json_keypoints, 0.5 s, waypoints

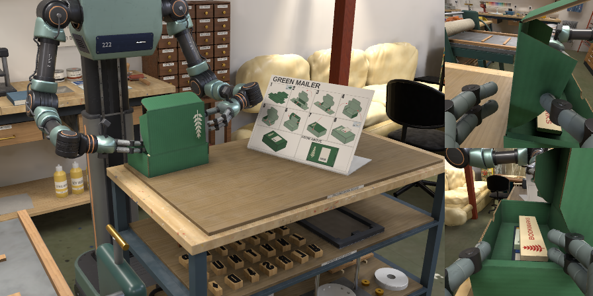R 404 -103 98, 0 98 -20, 99 2 12, 65, tips 0 -41 146, 12 41 147, -12 41 146. L 488 121 159, 12 -95 -29, -99 -13 2, 48, tips 0 33 145, 12 -32 147, -12 -32 147. Base. Camera 1845 -742 636, -78 53 -33, 57 82 0
{"right": {"points": [403.6, -220.2, 121.8, 362.0, -103.5, 92.8, 446.3, -101.8, 103.0], "thumb": [0.0, -41.4, 145.5], "index": [11.5, 40.5, 146.5], "middle": [-11.5, 40.8, 146.2]}, "left": {"points": [473.9, 235.3, 194.1, 454.3, 117.1, 159.6, 521.6, 125.8, 158.4], "thumb": [0.0, 33.1, 145.2], "index": [11.5, -32.1, 146.5], "middle": [-11.5, -31.6, 146.6]}, "base": [0.0, 0.0, 0.000]}

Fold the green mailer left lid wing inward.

{"right": {"points": [401.7, -222.3, 111.0, 361.0, -105.3, 81.2, 445.9, -104.4, 91.3], "thumb": [0.0, -42.9, 146.0], "index": [11.5, 40.1, 146.5], "middle": [-11.5, 37.9, 147.2]}, "left": {"points": [499.5, 190.5, 190.4, 476.7, 71.7, 158.2, 547.3, 80.0, 156.4], "thumb": [0.0, 35.5, 145.7], "index": [11.5, -32.5, 146.6], "middle": [-11.5, -32.0, 146.6]}, "base": [-0.1, 0.0, 0.000]}
